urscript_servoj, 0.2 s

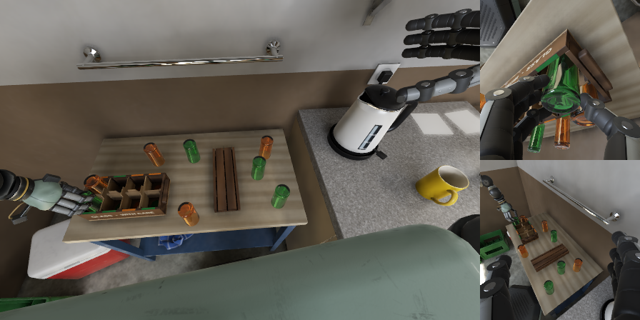R joints 70 135 -49 136 -16 52 -171, 353 -325 545, 57 69 -44, 79 -61 7, 126, tips 0 -75 145, 23 74 147, 0 74 147, -23 74 147. L joints 92 84 -112 102 -56 10 -33, 459 442 114, 18 -31 -94, 78 62 -6, 45, tips 0 33 145, 23 -22 146, 0 -30 147, -23 -16 146. Torso joints 753. Base. Camera 121 -12 708, 55 -10 -83, -19 -98 0
servoj([1.2258, 2.3500, -0.8625, 2.3691, -0.2726, 0.8996, -2.9820]) # right
rq_move(0) # right
set_thumb([0.000, -0.075, 0.145]) # right
set_index([0.023, 0.074, 0.147]) # right
set_middle([0.000, 0.074, 0.147]) # right
set_ring([-0.023, 0.074, 0.147]) # right
servoj([1.6141, 1.4612, -1.9463, 1.7748, -0.9758, 0.1819, -0.5733]) # left
rq_move(164) # left
set_thumb([0.000, 0.033, 0.145]) # left
set_index([0.023, -0.022, 0.146]) # left
set_middle([0.000, -0.030, 0.147]) # left
set_ring([-0.023, -0.016, 0.146]) # left
set_torso([0.753])
set_base([0.000, 0.000, 0.0000])

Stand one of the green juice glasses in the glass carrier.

servoj([1.6020, 1.4590, -1.9502, 1.7731, -0.9586, 0.1771, -0.5737]) # left
rq_move(194) # left
set_thumb([0.000, 0.011, 0.139]) # left
set_index([0.023, -0.011, 0.143]) # left
set_middle([0.000, -0.017, 0.144]) # left
set_ring([-0.023, -0.005, 0.142]) # left
set_base([0.000, 0.000, -0.0002])
